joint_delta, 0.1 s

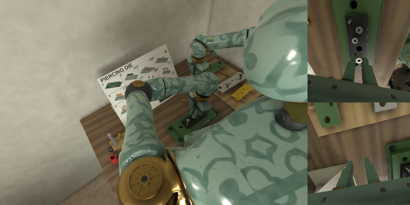R joints 91 22 -108 67 -109 84 -84, 563 -161 114, 0 0 -100, -97 -26 0, 26. L joints 83 -4 -105 86 114 -107 39, 361 -43 91, -1 22 -98, -100 -3 1, 15. Torso joints 389. Base. Camera -12 215 779, 60 -12 -79, -33 -94 -12

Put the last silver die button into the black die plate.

L483498496491469511483485
